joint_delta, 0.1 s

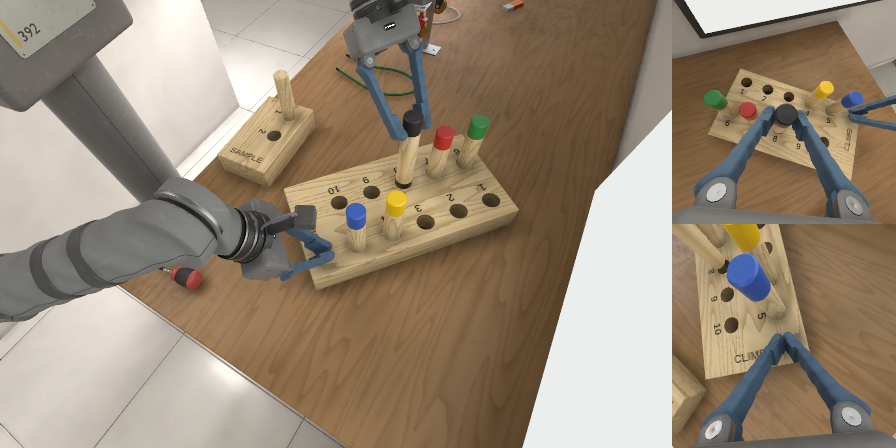R joints 56 36 -50 84 -135 83 -25, 683 -162 917, 37 44 -82, 61 -78 -14, 0. L joints 84 24 -77 73 -125 69 -7, 756 39 1036, 51 -40 -77, -61 -79 0, 28. Camera 836 -376 1427, -26 45 -85, 92 39 -7

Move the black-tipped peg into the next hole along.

R493496498489501493496501 L496498500496499496499489
